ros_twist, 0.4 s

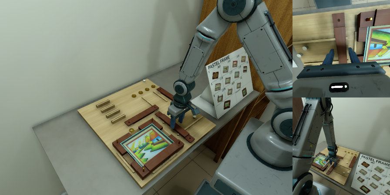R 430 23 61, 0 0 -100, 14 99 0, 47. Base. Camera 140 612 731, 49 -60 -63, -75 -66 4

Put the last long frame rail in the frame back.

twist: {linear: {x: -0.001, y: 0.002, z: -0.035}, angular: {x: 0.00, y: 0.00, z: 0.01}}
gripper: {position: 0.047}
cmd_vel: {linear: {x: 0.000, y: 0.000}, angular: {z: 0.000}}
